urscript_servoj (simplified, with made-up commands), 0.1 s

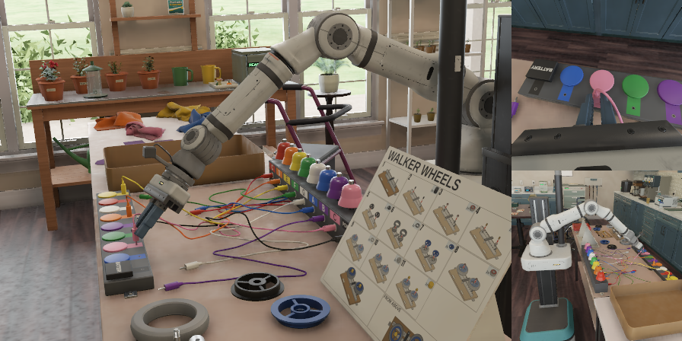R joints -91 59 72 67 14 -79, 0 814 858, -23 67 -71, 95 32 0, 11. Torso joints 492. Base. Camera -1252 827 1302, 95 -20 -26, -22 -97 -4
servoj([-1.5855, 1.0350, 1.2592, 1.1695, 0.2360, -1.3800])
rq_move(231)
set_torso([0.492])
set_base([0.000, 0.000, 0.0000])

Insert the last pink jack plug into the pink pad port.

servoj([-1.5879, 1.0557, 1.2501, 1.1654, 0.2266, -1.3820])
rq_move(255)
set_base([0.000, 0.000, -0.0001])
